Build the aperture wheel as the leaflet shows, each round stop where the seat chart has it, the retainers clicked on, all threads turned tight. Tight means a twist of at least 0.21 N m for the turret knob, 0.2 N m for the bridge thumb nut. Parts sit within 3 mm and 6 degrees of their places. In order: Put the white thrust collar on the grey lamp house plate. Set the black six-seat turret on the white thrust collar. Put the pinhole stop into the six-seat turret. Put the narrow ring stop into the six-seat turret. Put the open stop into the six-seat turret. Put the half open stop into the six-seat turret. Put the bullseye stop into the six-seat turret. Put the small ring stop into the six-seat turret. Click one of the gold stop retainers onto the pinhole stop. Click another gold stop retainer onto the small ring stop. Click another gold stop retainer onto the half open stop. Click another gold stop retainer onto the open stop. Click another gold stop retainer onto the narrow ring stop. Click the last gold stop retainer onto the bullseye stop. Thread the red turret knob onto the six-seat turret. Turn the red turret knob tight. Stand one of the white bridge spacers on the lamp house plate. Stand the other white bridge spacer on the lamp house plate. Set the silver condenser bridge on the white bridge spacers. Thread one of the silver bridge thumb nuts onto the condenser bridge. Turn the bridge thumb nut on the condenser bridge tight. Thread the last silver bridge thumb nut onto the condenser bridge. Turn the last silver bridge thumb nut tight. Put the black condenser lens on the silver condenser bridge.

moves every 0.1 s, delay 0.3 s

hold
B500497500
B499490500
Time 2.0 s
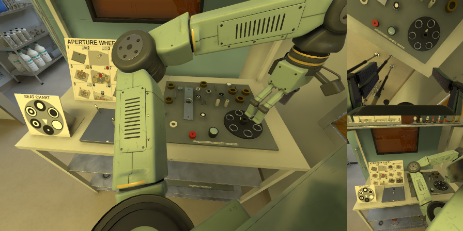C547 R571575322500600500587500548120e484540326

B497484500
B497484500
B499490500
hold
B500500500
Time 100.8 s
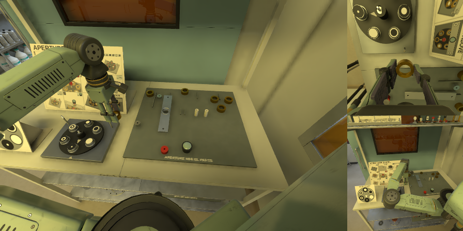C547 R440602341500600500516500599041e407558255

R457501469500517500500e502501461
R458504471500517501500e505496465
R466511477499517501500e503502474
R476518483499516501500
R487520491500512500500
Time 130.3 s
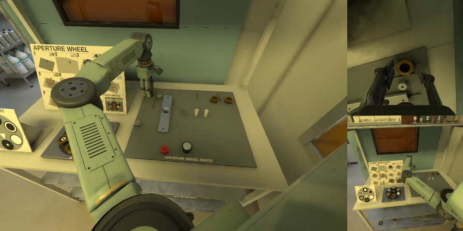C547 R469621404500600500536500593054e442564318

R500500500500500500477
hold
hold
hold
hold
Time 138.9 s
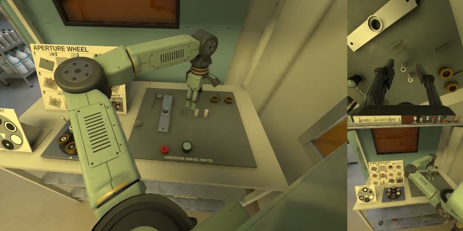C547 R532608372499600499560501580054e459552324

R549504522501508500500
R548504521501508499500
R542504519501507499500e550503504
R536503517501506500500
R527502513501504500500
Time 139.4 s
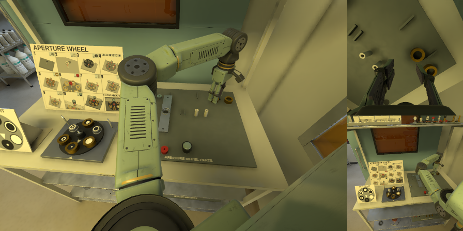C547 R559611384499600499572501569054e488557333

R517501509501502499500
R507501505501501499500
hold
hold
hold
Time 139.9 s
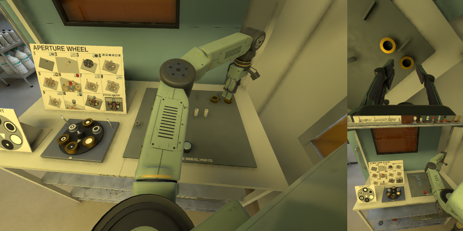C547 R574612391500600499577501563054e506559333

R500509500
R500518500
R499522500
R500518501
R500512500
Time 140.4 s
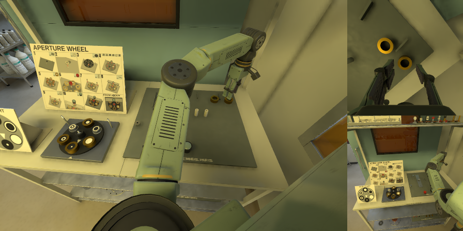C547 R575615391500600500578500563054e505561334

R500505500
R500501500
hold
R500500500500500500477
hold
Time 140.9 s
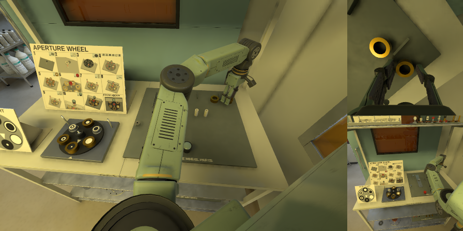C547 R574621391500600500577500563054e504563334

hold
hold
hold
hold
hold
hold
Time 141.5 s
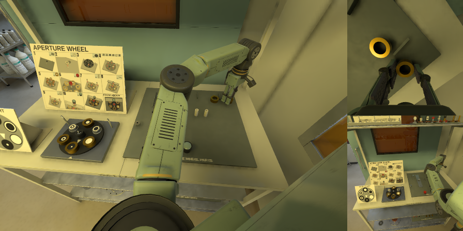C547 R574621391500600500577500563041e504563334

hold
hold
R500490500
R498479499
R490470496
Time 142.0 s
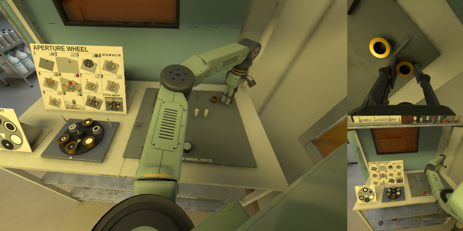C547 R574621391500600500577500563041e504563334

R479470493
R465477489
R455487485
R450494483499501500500
R448496483
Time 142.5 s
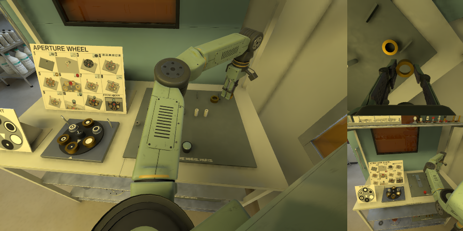C547 R568609389500600501578500563041e494555333

R448497483499501500500
R447497482499501500500
R449497482499502500500
R449497483499502501500
R448496483499502501500
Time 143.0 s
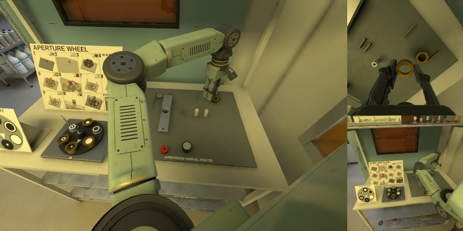C547 R541606380500600501579499562041e464551326

R447496482499502500500
R448497482499502500500e460496470
R449497483499502500500
R448497483499502501500
R448497483499502500500
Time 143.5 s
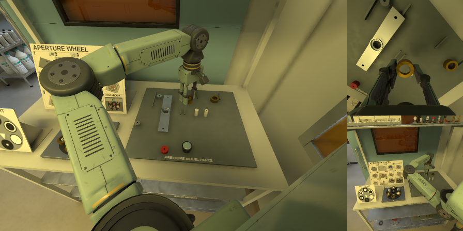C547 R513604370500600501581499559041e440550312

R449497483499502500500
R449497483
R449497483499502501500
R449496483
R448496483500502500500
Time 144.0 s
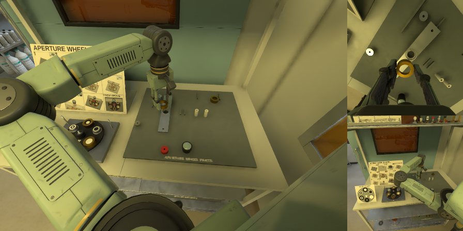C547 R485603360500600500583499556041e422551292

R448497483500502500500
R448497483
R448497482499502501500
R448496482
R448497483500502501500
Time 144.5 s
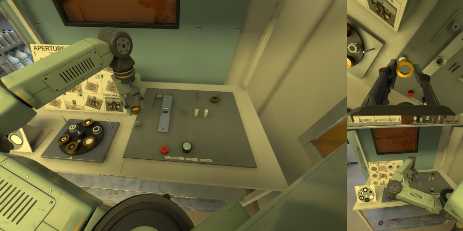C547 R457601351501600500585499553041e411555271

R451500484
R456505485500502500500e497498472
R468516489e500492477
R480523493500501501500
R490523497
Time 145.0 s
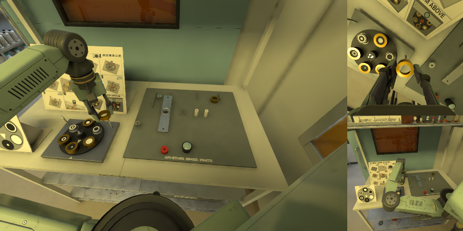C547 R430600341500600500586500550041e407558254

R496517499
R500510500
hold
hold
R500499500
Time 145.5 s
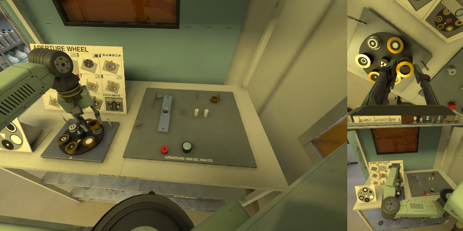C547 R422610338500600500587500549041e407559250

R500500500
R500506499
R500512499
R500514499
R501512500
R501510500
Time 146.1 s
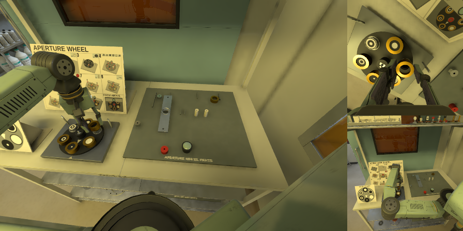C547 R422612338500600500587500549041e406561250

R500509500
R500508500
R500510500
R500509500499501499500
hold
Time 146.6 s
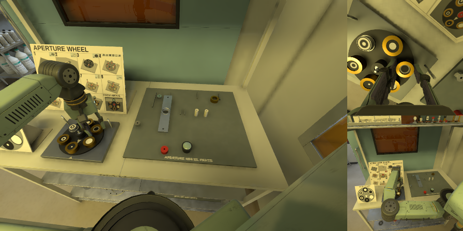C547 R422617339499600500587500549041e406563250

R500504500
R500499500
R500496500
R500494500
hold
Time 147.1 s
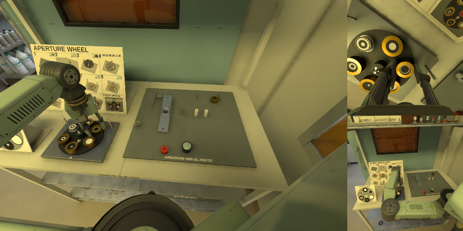C547 R422617338499600500587501549041e406563250

hold
hold
R500499500
R500501500500500501510
R500502500500500501509
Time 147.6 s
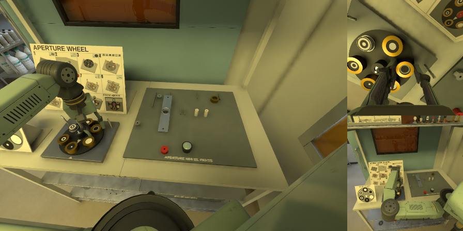C547 R422616338501600500587499548041e406563249

hold
hold
R501498499
R501489499
R500478500
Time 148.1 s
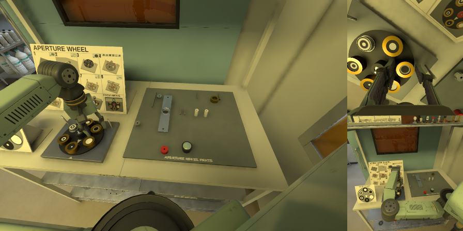C547 R422617338500600500587500549050e406563250

R502466502
R507460503
R518467507500499500500
R531478512500498500504
R542492517500495500500
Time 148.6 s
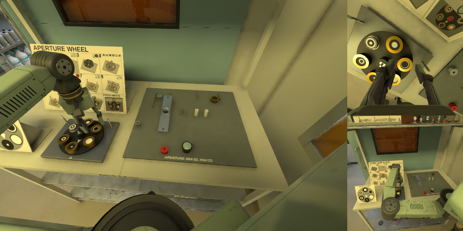C547 R423606339500600500587500549050e407556251

R549502520499492500500
R553506521500487500500
R553506521500484500500e513487534
R552506520500482499500e516487535
R553506521500481499500e515498539
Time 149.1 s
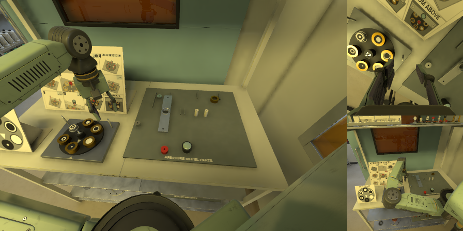C547 R443599347500600500582501557054e412550266

R552506521501482500500e515507542
R552506521501482500500
R553506521501481499500
R552506521501481499500e525503540
R553506521500481500500e528511543
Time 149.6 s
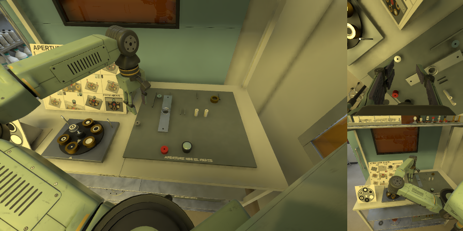C547 R472602358499600500559501581054e421548287

R551507521500482500500
R553507521501482499500
R553505521501482500500
R552506520501482500500
R551506521501482500500
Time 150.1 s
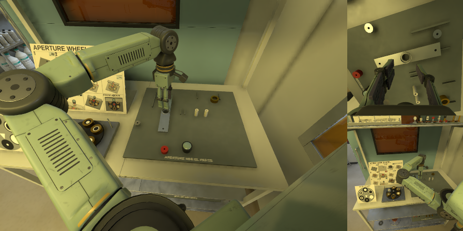C547 R500605370500600499527501596054e438549309

R552506521501481499500
R552506521501481499500
R553506521501481500500
R550506521501482500500
R546505519501483500500
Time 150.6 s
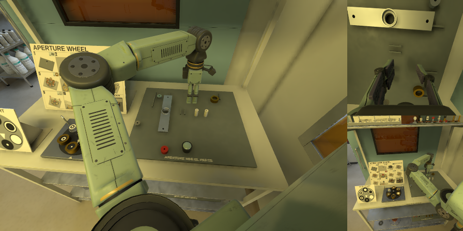C547 R529609381500600499493501600054e462550325

R538505516501485500500
R527503512501490499500
R518502508501494499500
R508501505
R502500502501499500500
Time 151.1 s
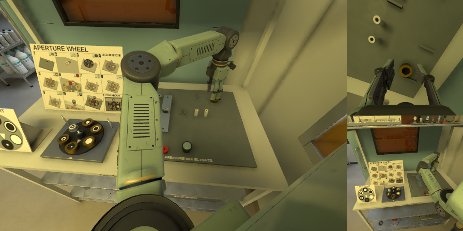C547 R553612391499600499463501593054e486554332

hold
R499500500
R499502500
R499510500
R499518500
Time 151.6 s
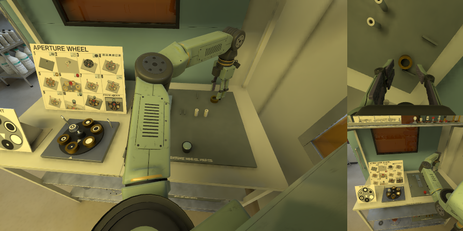C547 R556612392500600500459500591054e489554332

R499521500
R500519500
R500513500
R500506500
hold
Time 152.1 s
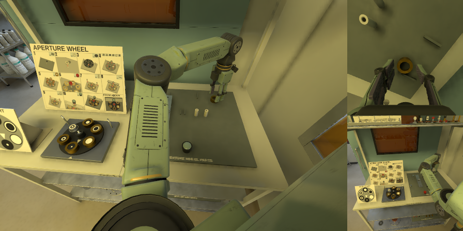C547 R556619392500600500459500591054e488558333

hold
R500500500500500500477
hold
hold
hold
hold
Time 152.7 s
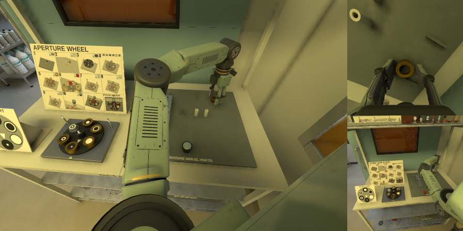C547 R556622392500600500459500591052e487558334

hold
hold
hold
hold
hold
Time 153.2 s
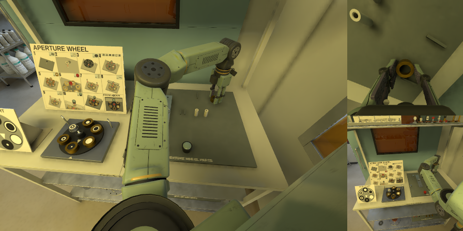C547 R556622392500600500459500591041e487558334

R498490499
R494480498
R483474495
R471476491
R460484488
